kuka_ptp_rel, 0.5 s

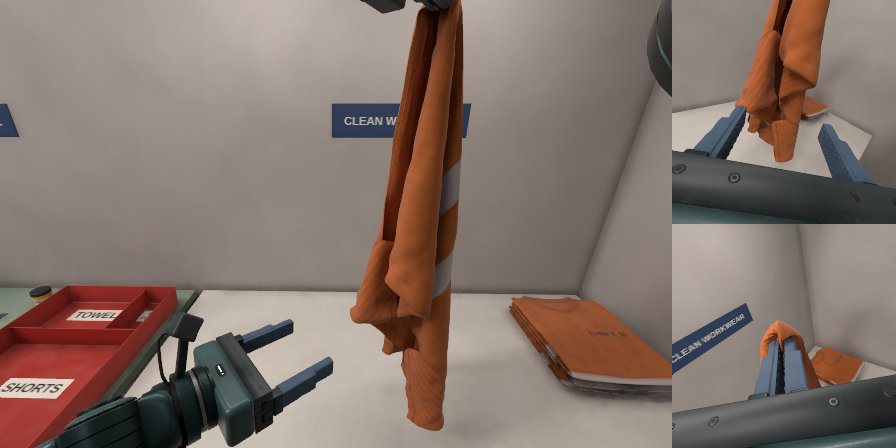R joints 144 -13 -122 37 -106 94 71, 579 -99 1592, 69 -70 -18, -71 -71 -1, 4. L joints 29 56 -46 138 -164 26 44, 427 64 1167, 67 -74 -8, -74 -67 0, 81. Torso joints 500. Base. Head 3 22. Camera 123 4 1466, 93 5 -37, 5 -100 0

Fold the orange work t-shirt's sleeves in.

R: PTP_REL {A1 -4.14, A2 -5.32, A3 -3.44, A4 -11.46, A5 -1.75, A6 4.93, A7 -3.49}
R: GRIP(2.6)
L: PTP_REL {A1 -5.63, A2 -10.24, A3 3.33, A4 -2.24, A5 0.96, A6 0.54, A7 -10.38}
SET_torso({t1 -1.0})
